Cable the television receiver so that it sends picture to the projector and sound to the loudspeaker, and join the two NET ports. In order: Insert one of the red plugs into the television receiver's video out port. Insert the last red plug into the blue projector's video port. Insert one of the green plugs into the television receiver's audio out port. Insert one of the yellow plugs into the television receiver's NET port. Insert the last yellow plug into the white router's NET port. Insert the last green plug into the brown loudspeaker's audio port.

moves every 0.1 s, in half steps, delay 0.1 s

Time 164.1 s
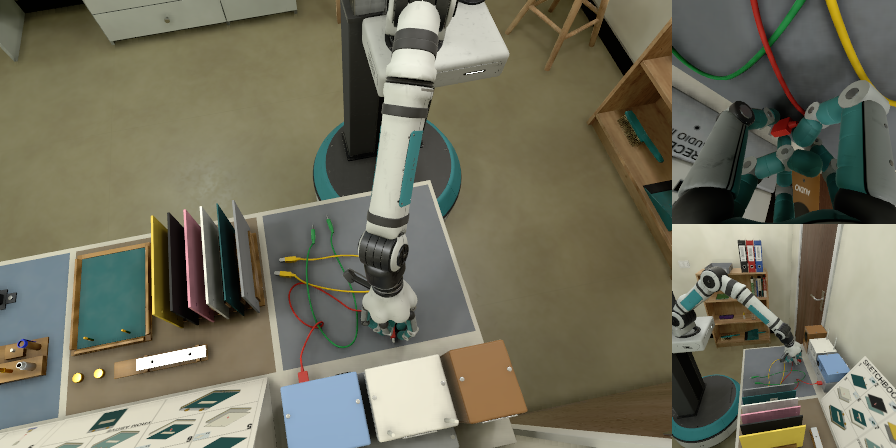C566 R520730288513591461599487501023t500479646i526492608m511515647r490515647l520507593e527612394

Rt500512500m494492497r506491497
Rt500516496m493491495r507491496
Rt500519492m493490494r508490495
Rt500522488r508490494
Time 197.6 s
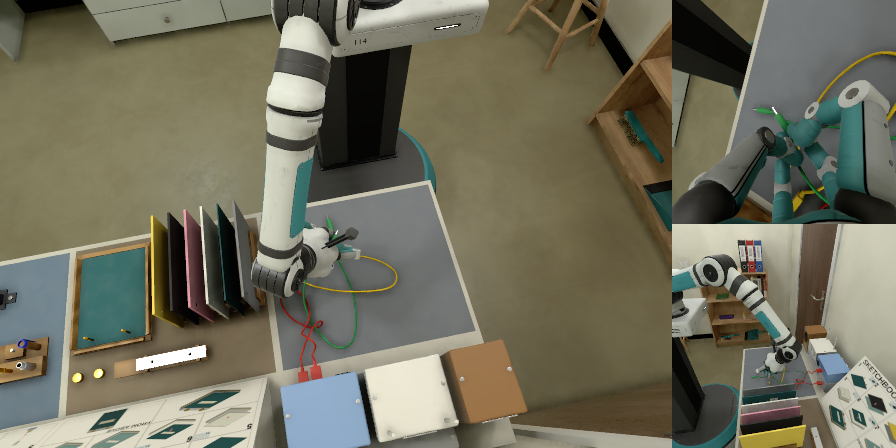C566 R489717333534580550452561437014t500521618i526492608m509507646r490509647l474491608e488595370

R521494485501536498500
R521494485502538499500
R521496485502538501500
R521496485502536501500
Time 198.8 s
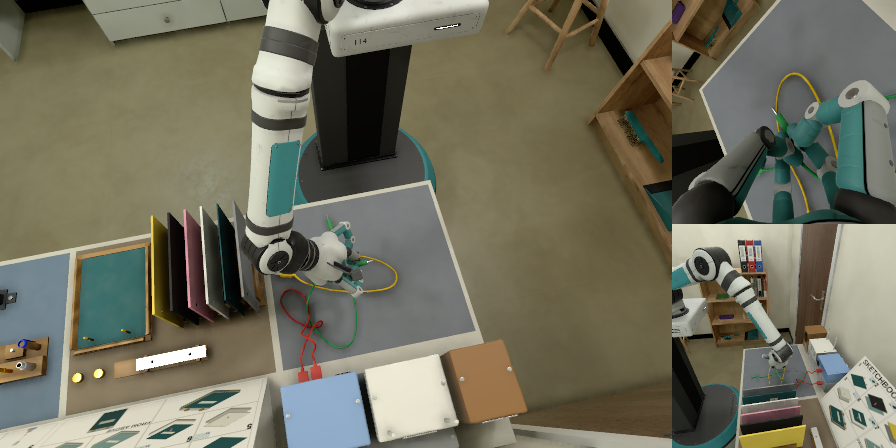C566 R502716320561578511421562497014t500521618i526492608m509507646r490509647l474491608e486588374

R514500481502536501500
R514500481502536499500
R512500480502536501500
R512502480502538501500
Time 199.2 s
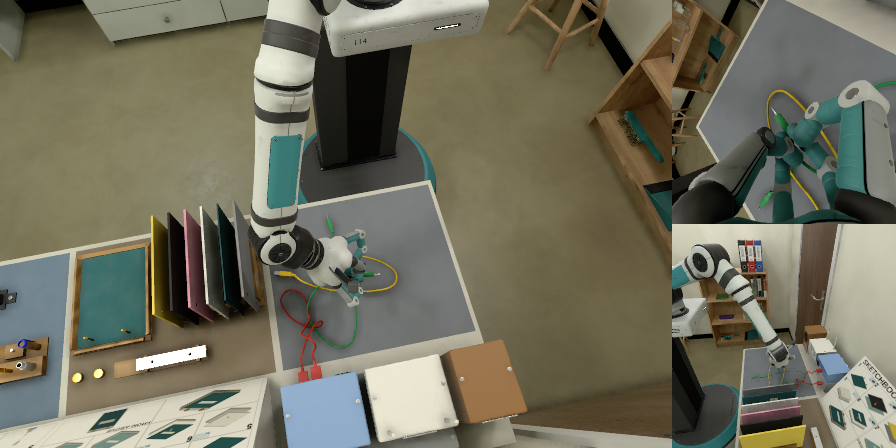C566 R505717314562578495424561520014t500521618i526492608m509507646r490509647l474491608e486586375

R512502480502538501500
R510502480500536500500
R508502479500536500500
R508502479502536501500
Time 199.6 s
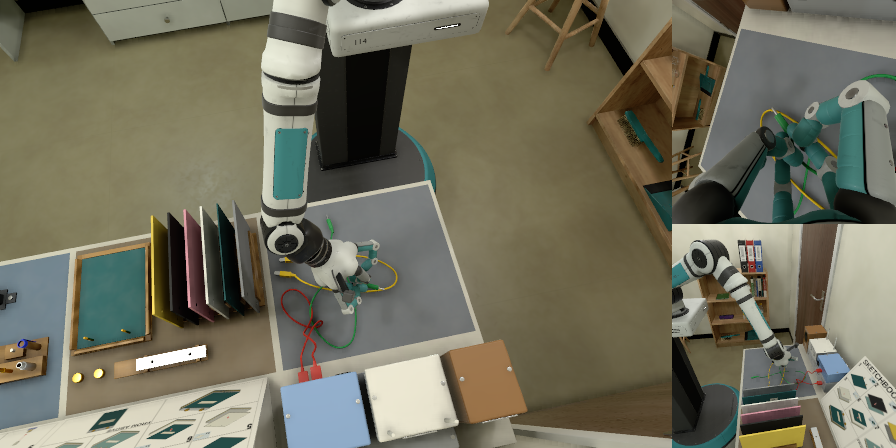C566 R507718309558579479433561542014t500521618i526492608m509507646r490509647l474491608e488583376

R508502477502536501500
R508502477502536501500
R508504477502536501500
R508504477502538501500
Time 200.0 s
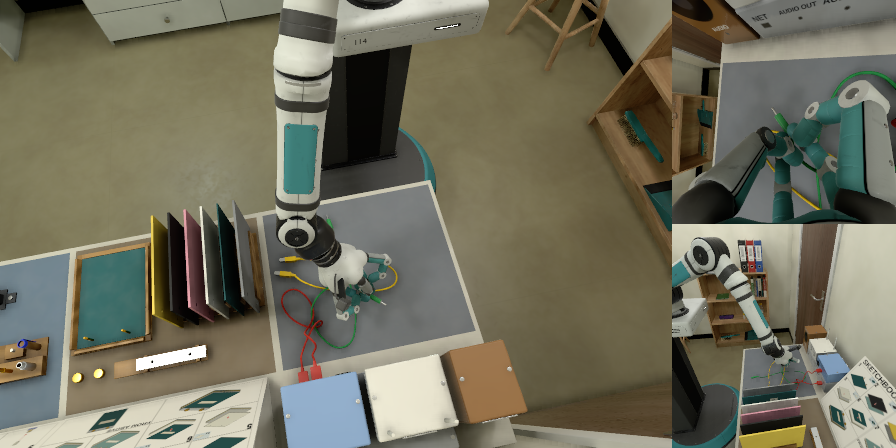C566 R508719304551579467445560558014t500521618i526492608m509507646r490509647l474491608e490582376

R508504477502538501500
R508502477502536501500
R510502478502536501500
R510502478502536501500
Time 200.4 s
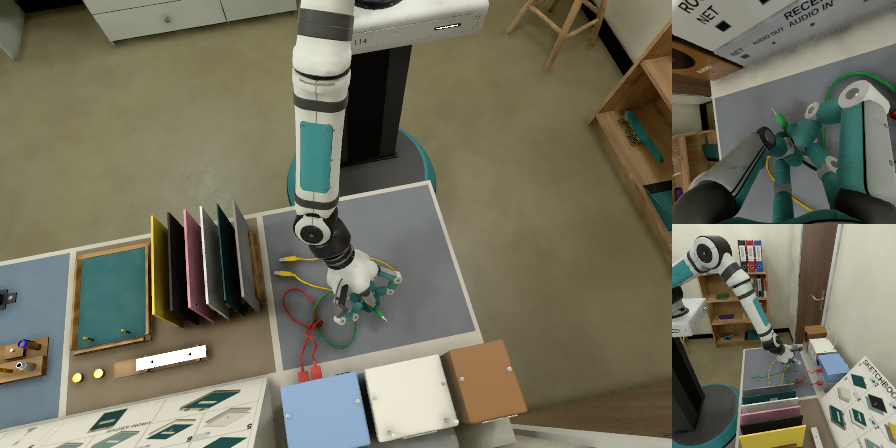C566 R510720297538580454466558574014t500521618i526492608m509507646r490509647l474491608e497581375

R510502478501536502500
R510502478501536502500
R510502478502536501500
R513500477502536501500
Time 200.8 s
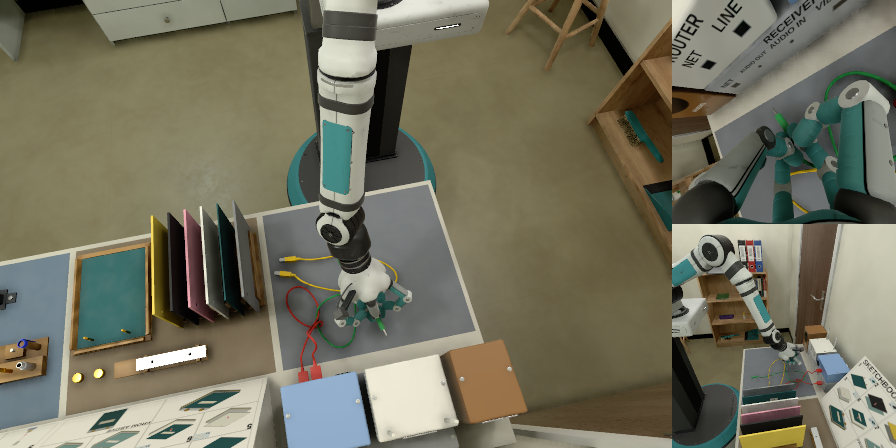C566 R512721293526581448485557581014t500521618i526492608m509507646r490509647l474491608e501580374

R515498467502530501500
R516498459500520500500
R510498457500510500500
R506498462500504500500
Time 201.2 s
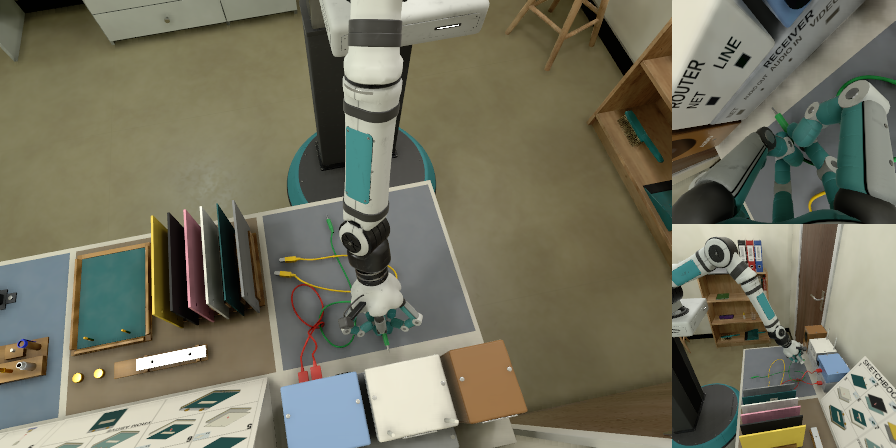C566 R515721283515582445501555583014t500521618i526492608m509507646r490509647l474491608e508583372

R502496478
hold
hold
hold
R497498495
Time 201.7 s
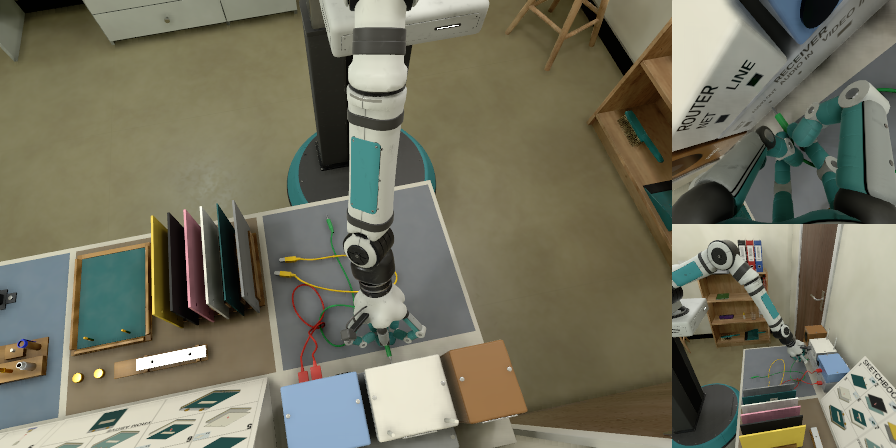C566 R515721280515582445501555583014t500521618i526492608m509507646r490509647l474491608e509584371

R494498490
R496498493
R497498497
R501498498
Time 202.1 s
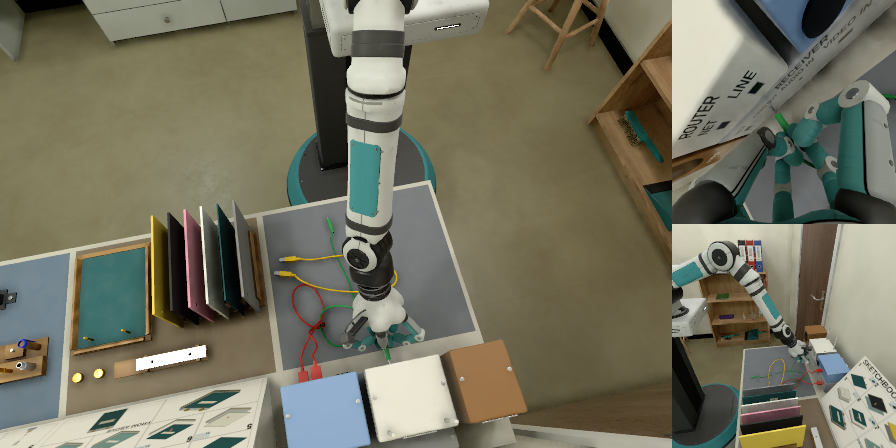C566 R515721278515582445502555583014t500521618i526492608m509507646r490509647l474491608e509585371

hold
R502498501
R502498501
hold
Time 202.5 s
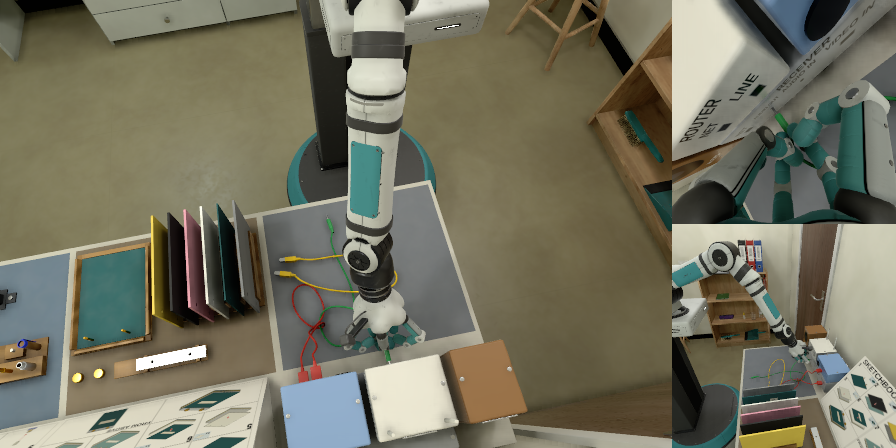C566 R515721278515582445501555583014t500521618i526492608m509507646r490509647l474491608e509586371

R498498501
R498496501
R498496501
hold
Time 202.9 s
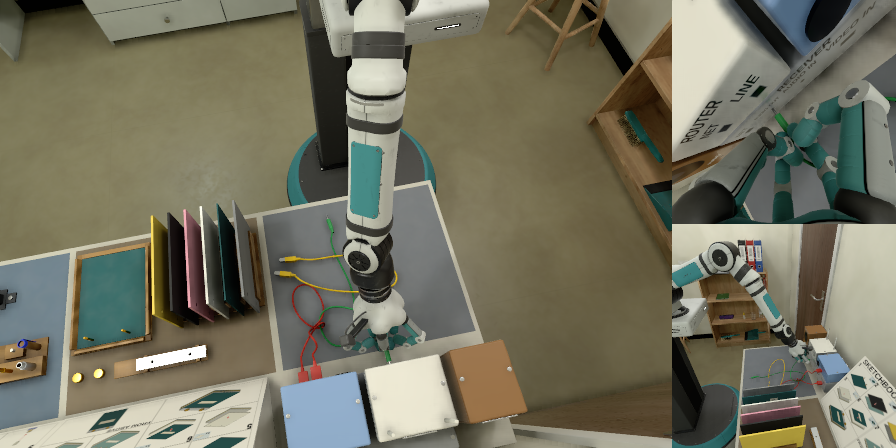C566 R515721278515582445502555583014t500521618i526492608m509507646r491509647l474491608e509586371

R499498502
R501498502
hold
R499496502
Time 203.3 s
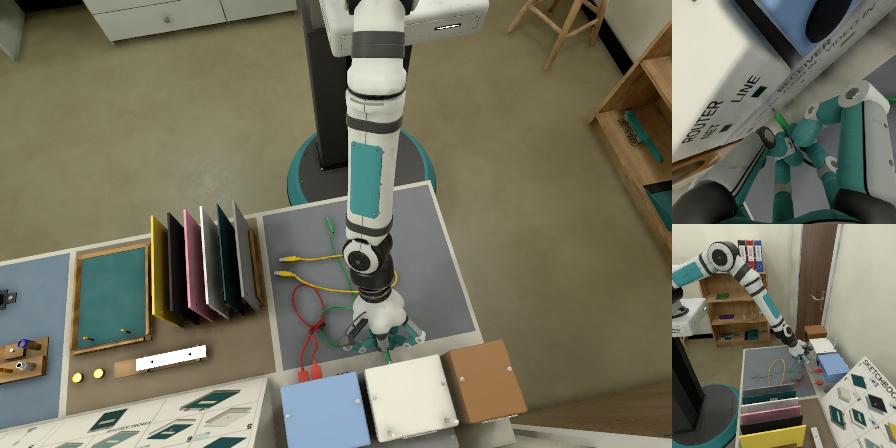C566 R515721278515582445502555583014t500521618i526492608m509507646r490509647l474491608e509585371

hold
R498498499
hold
hold
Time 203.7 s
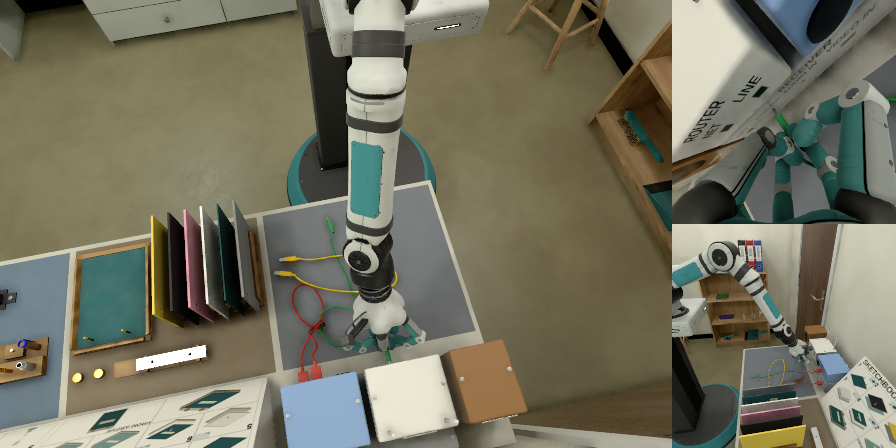C566 R515721278515582445501555583014t500521618i526492608m509507646r491509647l474491608e509586371

R502500501
hold
hold
hold
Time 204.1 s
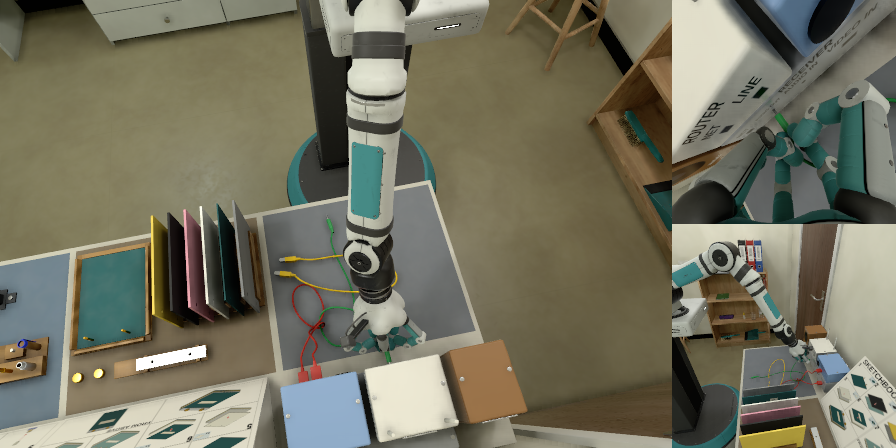C566 R515721277515582445501555583014t500521618i526492608m509507647r491509647l474491608e509586370

hold
R500498500
R501498498
hold
R501500498
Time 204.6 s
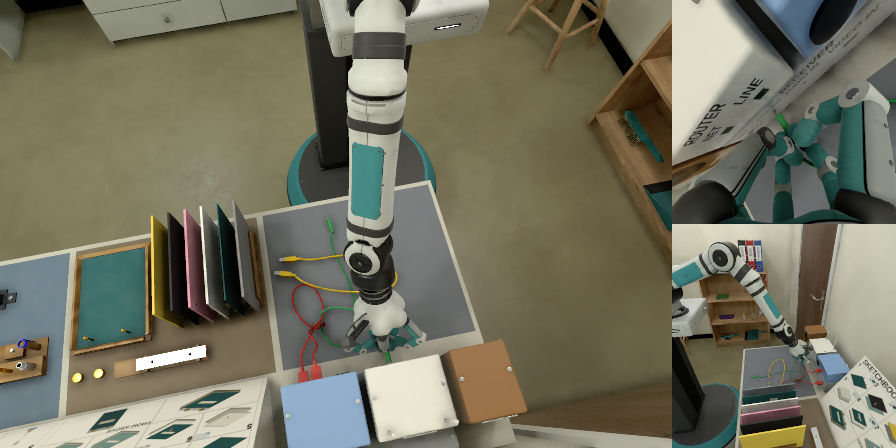C566 R515721277515582445501556583012t500521618i526492608m507508646r493509646l474491608e509586370

R501500498t500501497
Rt500500498
R500498500t500500499
R501498498
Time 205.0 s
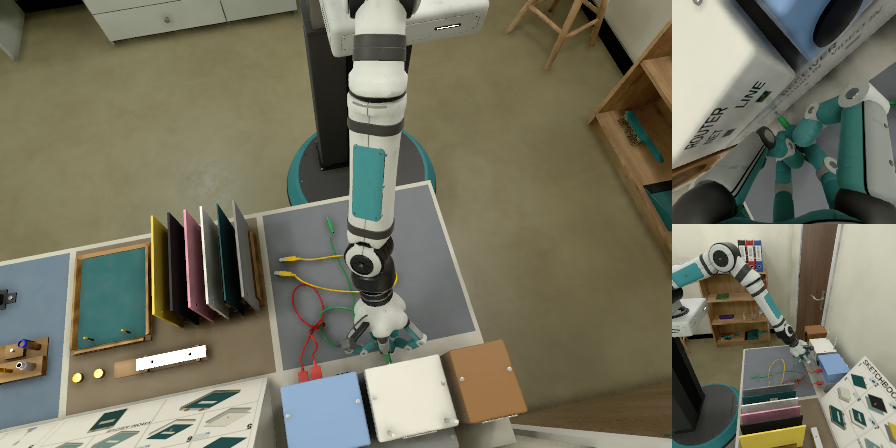C566 R515721276515582445502555583012t500521616i526492608m506508646r493508645l474491608e509586370

Rt500500501
Rt500500502
Rt500500501
Rt500500498
hold
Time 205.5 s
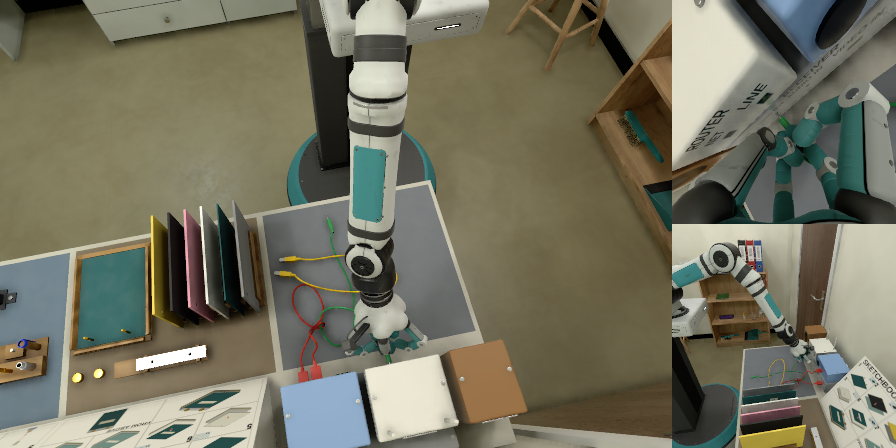C566 R515721276515582445501556583012t500521616i526492608m506508646r493508645l474491608e509587370

Rm503505500r498505500
hold
Rr497505500
Rt500500501m503505500r497504500
Rm502505500r497505500
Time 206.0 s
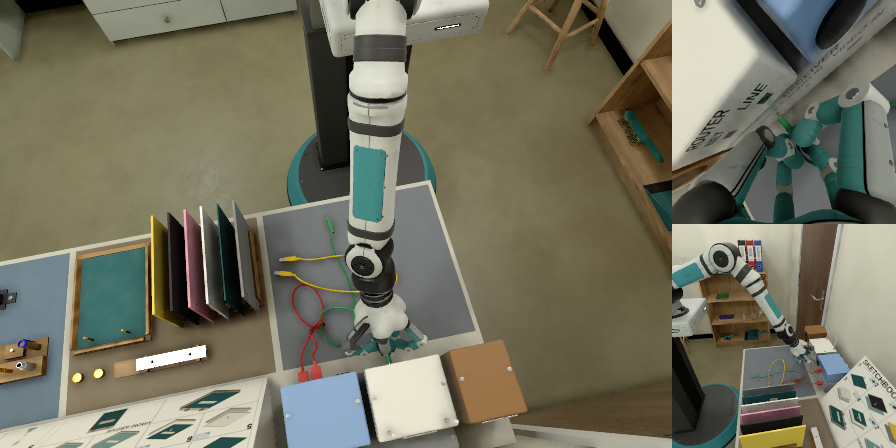C566 R515721276515582445501556583019t500521616i526492608m509512645r490513645l474491608e509587370

Rt500500502m502505500r496505501
Rm503505500r496506501
Rm503504500r496505501
Rt500500498m505506501r497504501
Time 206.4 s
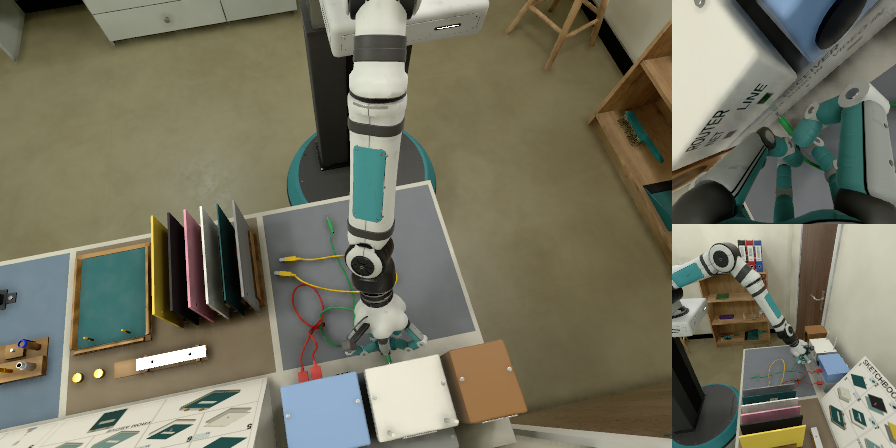C566 R515721276515582445501556583028t500521618i526492608m512517645r486519646l474491608e509587370

Rm504505502
Rm502503501
Rm501501501
Rt500500501
Rt500500503
R499502504494496498500
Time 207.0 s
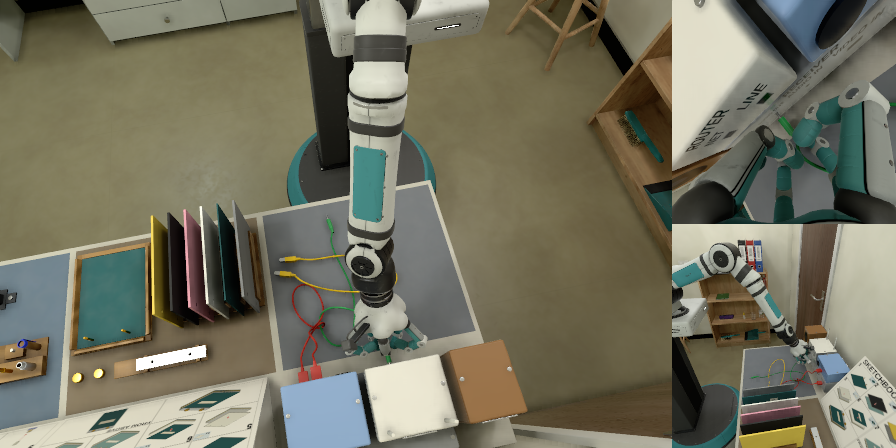C566 R515721276515582445501556583034t500521616i526492608m516522647r485521647l474491608e509587370

R499504504488492497500
R497504503486490498500
R497502503486490498500
R497506503488492499500
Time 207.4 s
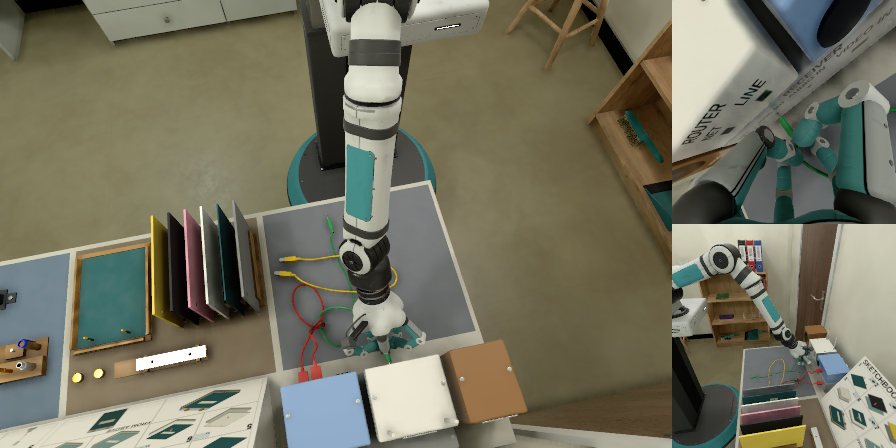C566 R515722276519577439498562578034t500521618i526492608m516522647r485521647l474491608e507588370

R497508503490494497500
R499506502494496498500
R499500502
hold
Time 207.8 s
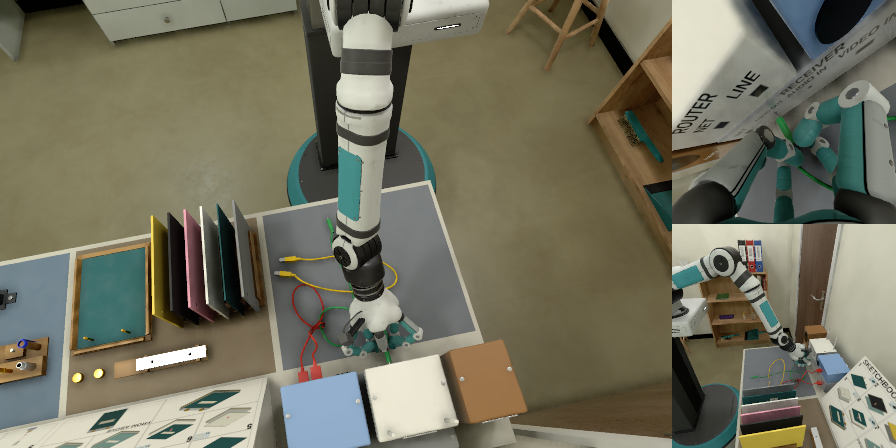C566 R515723276523573436495567574034t500521618i526492608m516522647r485521647l474491608e506590369

hold
R499496502
R499494502
hold
hold
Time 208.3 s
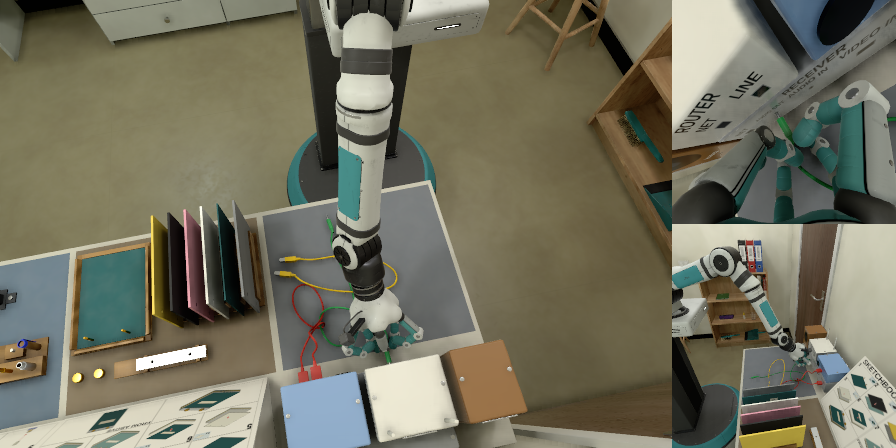C566 R515723276523573436495567574034t500521618i526492608m516522647r485521647l474491608e506589369

hold
Rm495494500r505494500
hold
Rm495494500r505494500
Rm495493499r505493500
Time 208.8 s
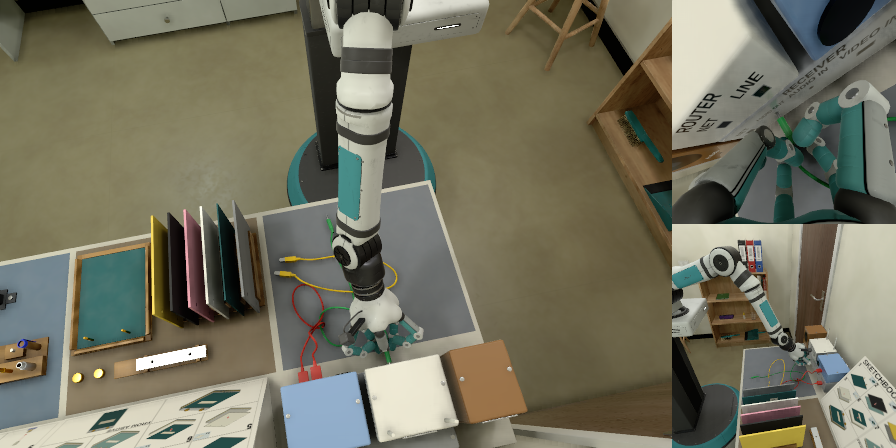C566 R515723276523573436495567574026t500521618i526492608m512517647r488517647l474491608e506589369

Rm495492498r505493499
Rm495493499r504493499
R499496498m495493499r506492498
Rm493493498r506492497
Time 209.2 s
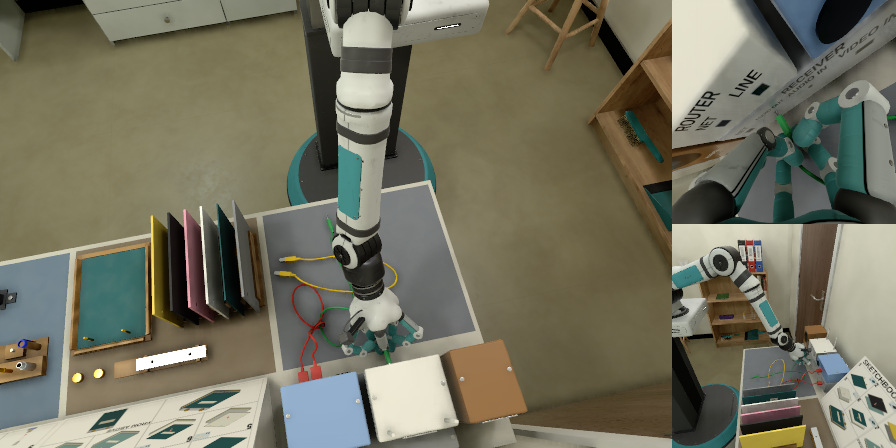C566 R515723276522574436495566575018t500521619i526492608m510511648r490511648l474491608e506589369

Rt500500499m491493496r507494497
hold
Rm492496496r507497497
hold
